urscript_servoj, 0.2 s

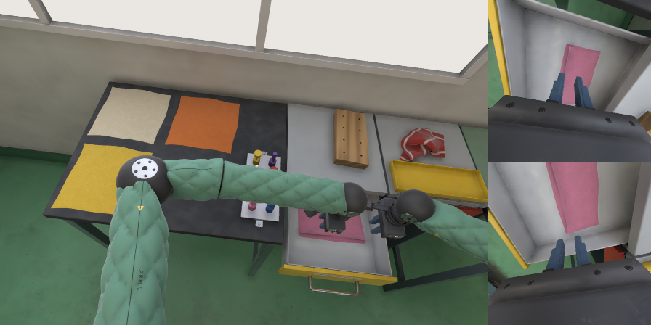R joints 83 62 -95 119 -101 80 -31, 673 -306 872, 6 0 -100, 100 -1 6, 20. L joints 88 16 -100 104 82 -80 -2, 673 -137 871, 5 0 -100, 100 -1 5, 20. Torso joints 650. Base. Camera 362 160 1709, 51 -2 -86, 8 -99 7
servoj([1.4543, 1.0762, -1.6603, 2.0723, -1.7698, 1.3956, -0.5444]) # right
rq_move(208) # right
servoj([1.5281, 0.2815, -1.7393, 1.8089, 1.4267, -1.3980, -0.0288]) # left
rq_move(208) # left
set_torso([0.650])
set_base([0.000, 0.000, 0.0000])

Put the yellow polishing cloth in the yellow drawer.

servoj([1.4588, 1.0763, -1.6563, 2.0733, -1.7627, 1.4013, -0.5452]) # right
rq_move(166) # right
servoj([1.5324, 0.2832, -1.7350, 1.8095, 1.4332, -1.4030, -0.0314]) # left
rq_move(166) # left
set_base([0.000, 0.000, -0.0002])
